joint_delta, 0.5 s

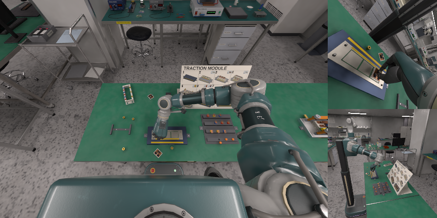R joints 71 26 -110 99 111 -65 -121, 309 23 47, -2 25 -97, -100 2 2, 0, tips 15 37 125, 16 58 126, 6 43 71, -10 41 62, -21 39 57. Torso joints 786. Base. Head 0 60. Camera 120 -2 690, 50 0 -87, 0 -100 0

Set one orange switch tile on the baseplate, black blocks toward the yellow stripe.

R492491503479509492494500t501503499i500496499m500500500r500499501l500500500 B500500500
